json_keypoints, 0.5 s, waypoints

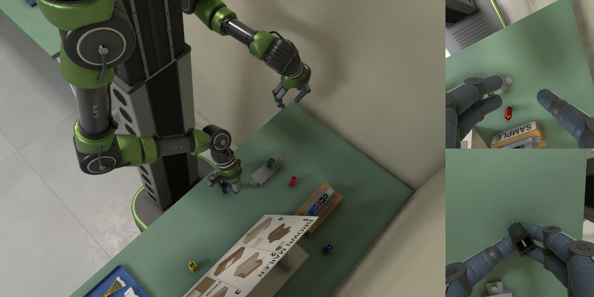R 233 -18 824, -6 -1 -100, -100 5 5, 10, tips 0 -13 144, 12 15 149, -12 13 147. L 229 281 1016, 0 0 -100, 52 85 0, 36, tips 0 27 145, 12 -26 147, -12 -26 147. Base. Camera 597 -458 2019, -34 39 -86, 72 69 2
{"right": {"points": [239.2, -16.0, 944.2, 247.5, -18.3, 823.6, 217.7, -16.7, 825.2], "thumb": [0.0, -12.8, 143.9], "index": [11.5, 15.2, 149.0], "middle": [-11.5, 13.2, 146.5]}, "left": {"points": [229.0, 280.1, 1136.3, 243.4, 304.4, 1016.3, 214.3, 256.7, 1016.2], "thumb": [0.0, 27.1, 145.3], "index": [11.5, -26.1, 146.6], "middle": [-11.5, -25.7, 146.6]}, "base": [0.0, 0.0, 0.000]}

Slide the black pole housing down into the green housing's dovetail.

{"right": {"points": [243.0, 15.0, 975.6, 250.2, 7.1, 855.7, 235.5, 20.7, 855.6], "thumb": [0.0, -7.7, 141.9], "index": [11.5, 7.3, 146.7], "middle": [-11.5, 13.6, 146.9]}, "left": {"points": [229.0, 279.9, 1136.4, 243.4, 304.3, 1016.4, 214.2, 256.4, 1016.3], "thumb": [0.0, 27.2, 145.3], "index": [11.5, -26.2, 146.5], "middle": [-11.5, -26.5, 146.5]}, "base": [0.1, 0.1, 0.000]}
